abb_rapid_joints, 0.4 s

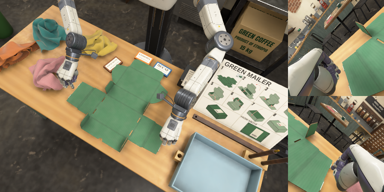R joints 83 27 -96 72 41 -44 64, 763 -120 57, 26 4 -96, 96 9 26, 0, tips 21 44 80, 18 47 124, 6 44 74, -10 40 66, -22 38 60. L joints 74 42 -76 53 61 -38 14, 791 398 55, 23 11 -97, -97 7 -22, 0, tips 21 -44 80, 17 -48 125, 6 -43 74, -10 -41 66, -22 -39 60. Torso joints 619. Base. Camera 1017 343 884, -41 -13 -90, -45 89 7
T_ROB_R: MoveAbsJ [82.8,27.2,-95.9,72.2,40.8,-44.4,64.3], vmax, fine, tool0;
T_ROB_R: g_MoveTo 0.0;
T_ROB_R: Set_thumb [20.9,43.8,80.4];
T_ROB_R: Set_index [17.6,46.7,124.2];
T_ROB_R: Set_middle [5.9,43.8,74.3];
T_ROB_R: Set_ring [-10.1,40.4,66.3];
T_ROB_R: Set_little [-22.3,38.4,60.1];
T_ROB_L: MoveAbsJ [74.3,41.6,-76.2,52.9,61.2,-37.6,13.8], vmax, fine, tool0;
T_ROB_L: g_MoveTo 0.0;
T_ROB_L: Set_thumb [21.1,-44.3,80.3];
T_ROB_L: Set_index [17.2,-47.9,124.5];
T_ROB_L: Set_middle [6.3,-43.4,74.1];
T_ROB_L: Set_ring [-9.6,-40.7,65.7];
T_ROB_L: Set_little [-22.3,-38.9,60.2];
Set_torso [619.2];
Set_base [0.0,0.0,0.0];

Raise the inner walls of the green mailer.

T_ROB_R: MoveAbsJ [80.2,27.3,-98.4,70.3,36.7,-41.8,67.3], vmax, fine, tool0;
T_ROB_R: Set_thumb [20.8,43.9,80.5];
T_ROB_R: Set_index [17.5,46.7,124.6];
T_ROB_R: Set_middle [5.9,43.8,74.2];
T_ROB_R: Set_ring [-10.2,39.8,66.8];
T_ROB_R: Set_little [-22.3,38.4,60.0];
T_ROB_L: MoveAbsJ [70.6,40.0,-76.0,47.8,62.2,-31.8,9.2], vmax, fine, tool0;
T_ROB_L: Set_thumb [21.4,-44.1,79.8];
T_ROB_L: Set_index [16.9,-47.0,124.4];
T_ROB_L: Set_middle [6.1,-43.0,74.6];
T_ROB_L: Set_little [-22.3,-38.9,60.1];
Set_torso [617.4];
Set_base [0.0,0.1,0.0];
